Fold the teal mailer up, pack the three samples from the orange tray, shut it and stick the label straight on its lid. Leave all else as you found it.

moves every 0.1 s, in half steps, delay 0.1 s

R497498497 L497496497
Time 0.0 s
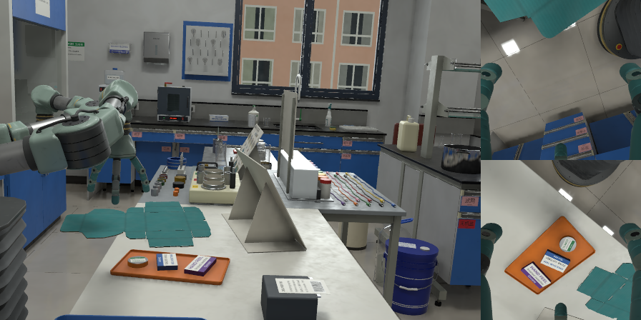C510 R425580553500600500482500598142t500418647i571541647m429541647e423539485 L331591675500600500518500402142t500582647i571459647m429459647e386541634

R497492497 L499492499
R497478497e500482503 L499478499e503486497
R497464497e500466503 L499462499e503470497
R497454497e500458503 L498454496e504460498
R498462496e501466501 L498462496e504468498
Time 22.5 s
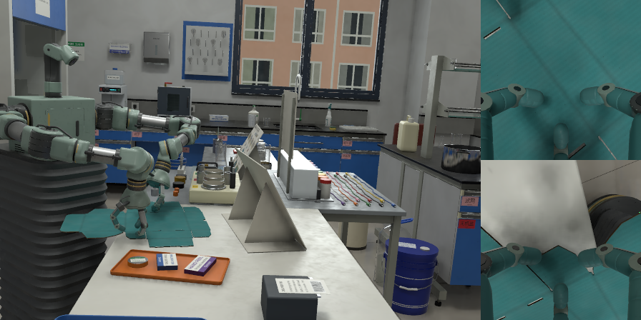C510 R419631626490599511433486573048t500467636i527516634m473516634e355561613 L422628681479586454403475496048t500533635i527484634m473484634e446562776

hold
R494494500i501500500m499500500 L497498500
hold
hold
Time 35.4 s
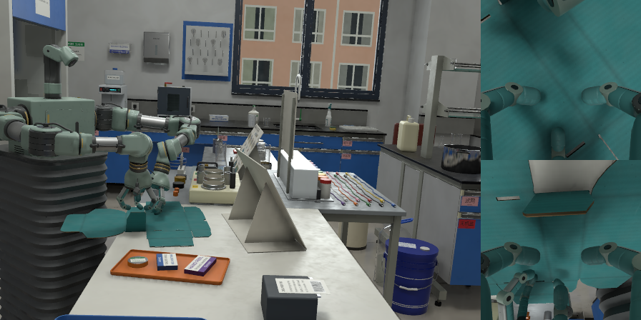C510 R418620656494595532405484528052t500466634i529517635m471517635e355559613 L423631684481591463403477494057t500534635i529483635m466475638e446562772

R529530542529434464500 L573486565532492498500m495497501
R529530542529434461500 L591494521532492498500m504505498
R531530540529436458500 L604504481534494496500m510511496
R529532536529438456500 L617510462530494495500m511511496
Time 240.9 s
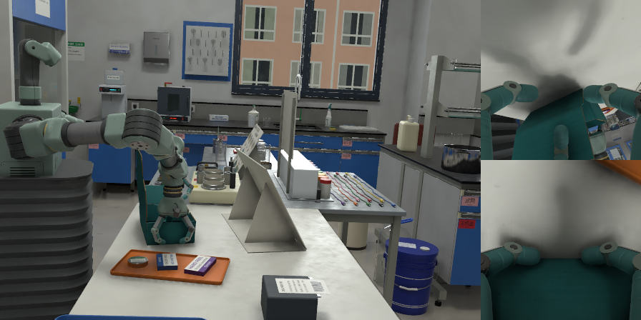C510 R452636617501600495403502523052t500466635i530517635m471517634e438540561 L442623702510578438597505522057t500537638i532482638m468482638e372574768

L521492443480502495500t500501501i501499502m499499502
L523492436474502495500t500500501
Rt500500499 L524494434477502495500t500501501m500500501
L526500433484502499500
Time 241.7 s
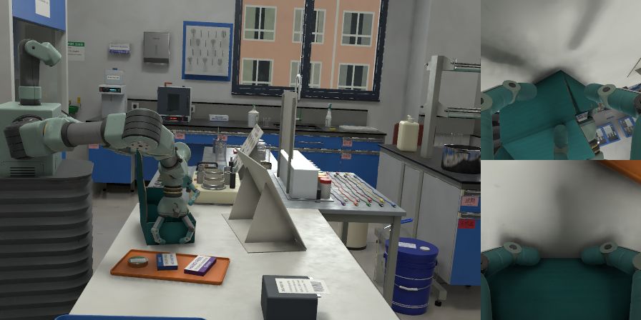C510 R452636617501600495403502523052t500466634i530517635m471517634e438540561 L451621682508569428598507518062t500539642i534480642m467479642e385578756

L510474455537506516500t500504504i503499503m492498506
L505486457534504516500t500503503i502499503m493498505
Rt500501499 L498496459529504514500m495499504
L488504463521502509500i501500501m497500502
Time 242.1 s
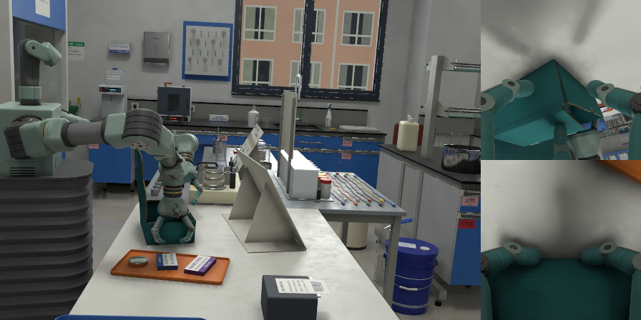C510 R452636617501600495403502523051t500466634i529517635m471517634e438540561 L452617675500581441598512516072t500543646i538478646m461477647e394569749

L478506468m499500499
L474508472507500501500t500495499i495503499m507503497
L474510472507498498500t500490498i487507497m515507495
L483518478515498495500t500482495i478513493m524513492
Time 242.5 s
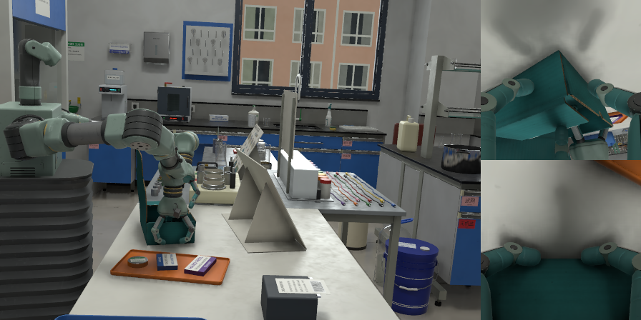C510 R452636617501600495403502523051t500467634i529517635m471517634e438540561 L450618670496586449597515517073t500544647i538478647m459477648e398567745

L491524483527496495500t500482494i477513492m525513492
L498530484534496494500t500489496i485507495m511505497
L503534486535494495500i486507496m499499501
Rt500501500 L503536489531496497500i485509495m494497503
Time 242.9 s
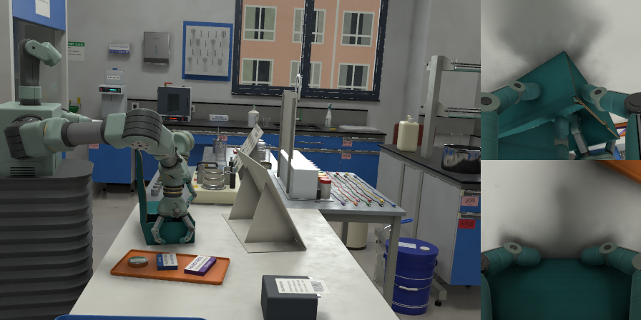C510 R452636617501600495403502523051t500466634i529517635m471517634e438540561 L448621668499592461597509520045t500533643i531483644m479488642e401564742

L503532491524496498500t500493498m496498502
L504528496520498497500t500493498i484508496m503501500
Ri500501500 L506526497517498497500t500493498m508504498
L504524498514500497500t500493498i484506496m509505497
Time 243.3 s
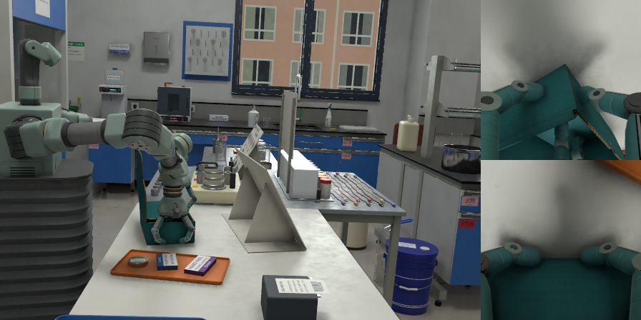C510 R452636617501600495403502523051t500467634i529517635m471517634e438540561 L449626669501597477597504524045t500530642i529487643m474486644e404560736

L506522500513500498500t500492495i483506492m510505496
Rm483510508 L506520500511500497500i483506492m507504497
Rt500501499 L507520501510498498500t500493495i483507491
L507518501508498500500t500491494i481510478m508505484
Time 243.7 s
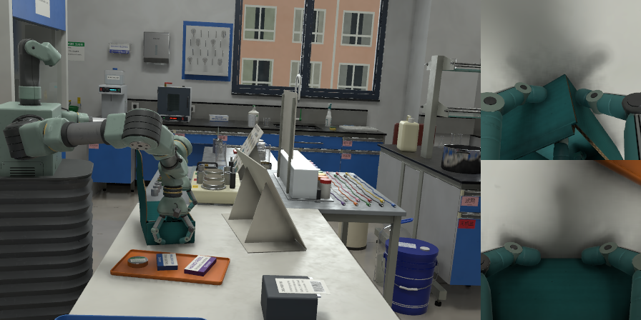C510 R452636617501600495403502523051t500467634i529517635m471517634e438540561 L450629670503599486597501524034t500526639i525488641m481490642e406560733

L507518501507500501500t500490489i481510478m510505483
L509516503506502503500t500491486
L507512504503502506500m509502491
L509508508502504513500t500494492i482509487m508501495
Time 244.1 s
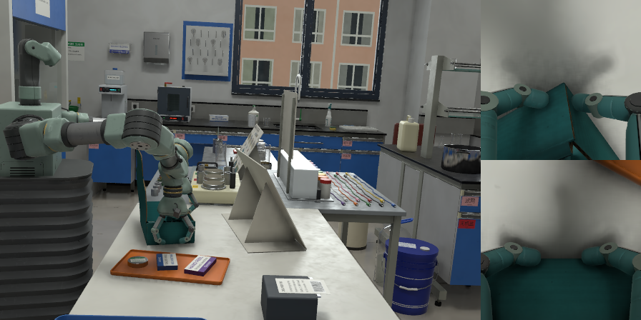C510 R452636617500600495403502523051t500467633i529517635m471517634e438540561 L451632671502600491597501524027t500521632i523489632m482492631e407560730

L509504508499508518500t500494496
L509504511499512527500m507503497
Rm484510508 L509502511498512528500t500496500i485507490m507504496
Ri500499500 L507502510498510523500i487506491m508504495
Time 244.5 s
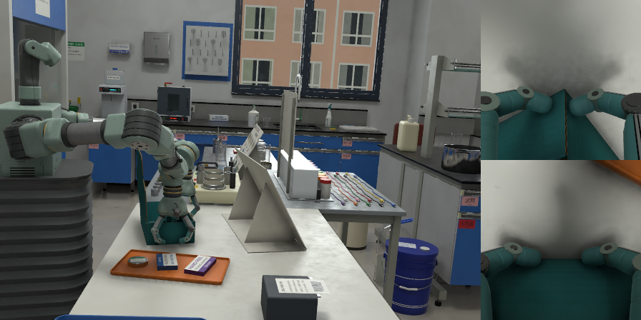C510 R452636616501600495403502523051t500467633i529517635m470517634e438540561 L452634672489599491597513519022t500518627i517492628m482491630e410560725

Lt500499501i488505492m509504494
Rm485510508
Li490504493m511504494
hold
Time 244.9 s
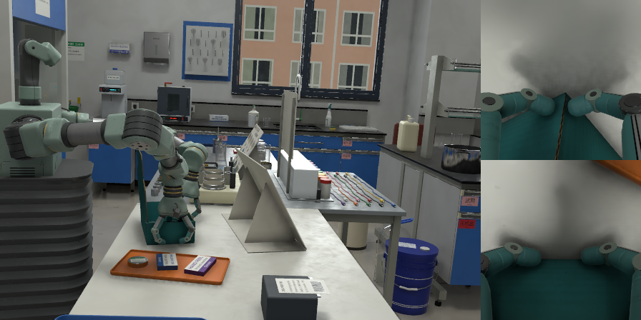C510 R452636616500600495403502523051t500467633i529517635m470517634e438540561 L452634673481598490597521516021t500518628i515492628m481491631e411560723

Lm511504493
hold
Rm486510508
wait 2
R496510499497500500500
R496498499 Li490504494
R498470496500500500500 Lm512504492
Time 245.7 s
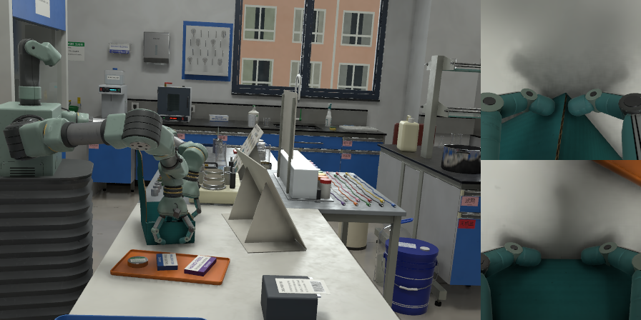C510 R452636616500600496403501523051t500467633i529517635m470517635e438540561 L452634673481598490597520516020t500518628i515493628m481492631e411560723

R497438494t500499501
R498406496t500499502m492506503 Li490503494
R496384502t500500501i499500499m507495497
R493394507m511492495 Li491503495
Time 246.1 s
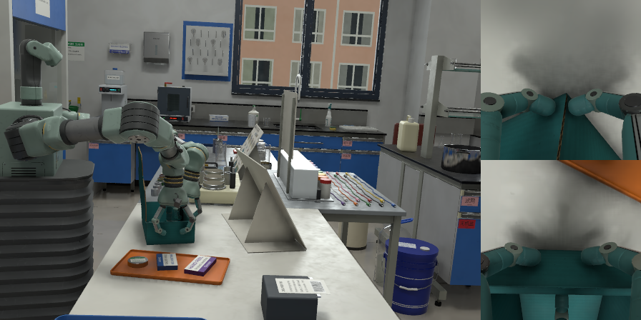C510 R453625615501600496403501523062t500467634i529517635m457526642e436535558 L452634673481598491597521516020t500518628i515493627m481492630e410560723

R490414516t500503498i497499498m511492494
R488442530501500501500m508494494e498466523
R484462543503502503500t500501499i496498499m506496495 Li491502495
R480480553503502503500m506497497
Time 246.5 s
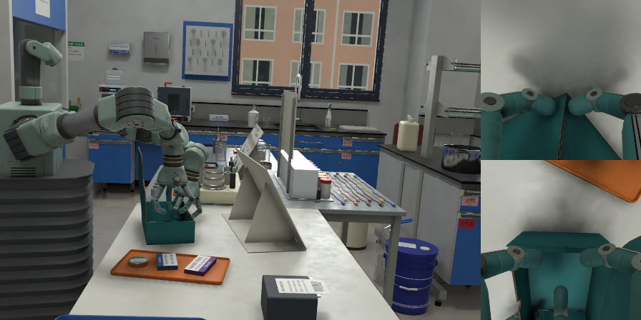C510 R451610619500600497403501523047t500469633i526516633m471517634e434524559 L452634673481598491597520516020t500518628i515493627m481492630e410560723

R478490554503502503500t500504500i495497500m505497499
R478496554503502503500t500502500
R478496554t500506500i496497500m505497500 Lm512503491
R478498554504502501500t500506500i497498500m505497500
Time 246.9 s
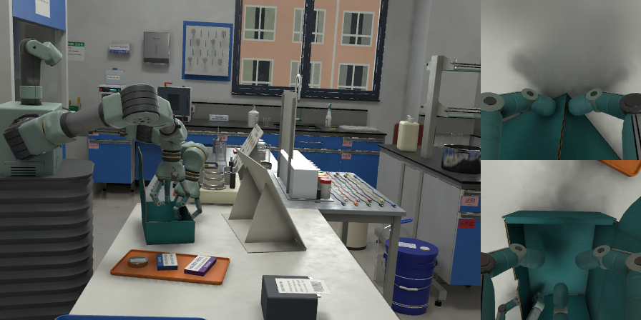C510 R448609628499600498403499524039t500472633i522513633m475514633e435524564 L452634673481598490597520516020t500518628i515493627m482492630e410560723

R478498554506502503500i495497500m505497500
R480496556t500504500m505497500
R478496554504500504500t500503500i495497500m505497500 Li491502496
R478496554504500501500t500503500m505497500
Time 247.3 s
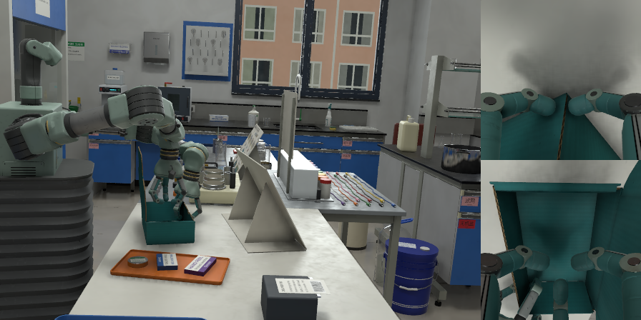C510 R444609638497600501403497525026t500478633i517510633m481510633e437525573 L452634673481598491597520516020t500518628i515493627m482493629e410560723

R478498554504502501500t500503500i495497500m505497500
R479496557504502501500t500504500m504498500
R477496558506502503500t500504500i495497500m505497500
R476498560t500505500
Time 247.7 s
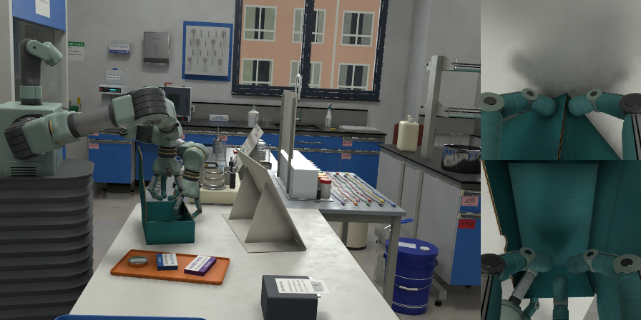C510 R440609648495600503404495526016t500482633i513507633m487508633e439526580 L452634673481598491597520516020t500518628i515493628m482493629e410560723

R476502563506502503500t500505500i496498500m505497500
R474508564504502504500t500505499m503498499
R476510566504502504500t500505499i495497499m505497499
R473516568506502503500t500505500i495497500m505497500e504522559
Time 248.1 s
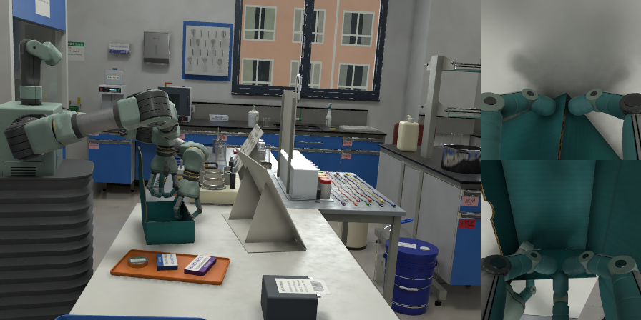C510 R436610659493600506404492527005t500488632i509505633m491505633e440529589 L452634673481598491597520516019t500518628i515493628m482493629e410560723

R472518570506502503500t500504500i495497500m505498500e503524561
R478514551t500504501m504498500e501518545
R488506527t500505500
R496500507t500503498i495497496m505498496
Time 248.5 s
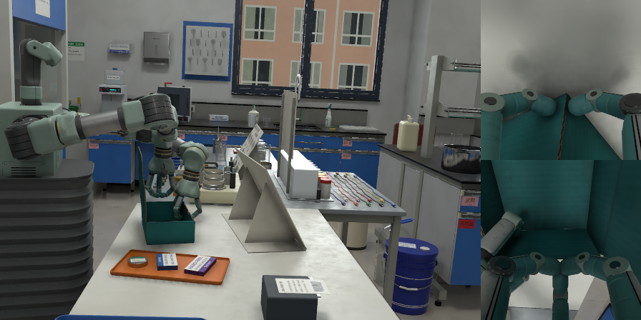C510 R433613668492599508404490527000t500491634i506504635m493503634e440531597 L452634673481598490597520516019t500518628i515493627m482493629e410560723

Rt500503497i494497496m506497496
Rt500503497
hold
hold
R499506501
